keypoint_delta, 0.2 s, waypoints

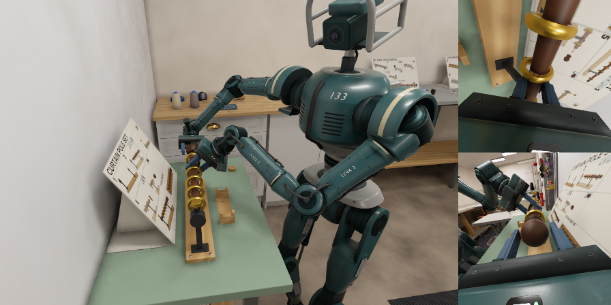R -151 481 1012, 15 0 -99, -99 -7 -15, 60. L -133 482 869, -72 67 16, -69 -72 -11, 27. Base. Camera 605, -1 43 90, 100 1 0

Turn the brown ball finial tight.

R500500499483499498515501503 L500499499518520503481482497 B500500500
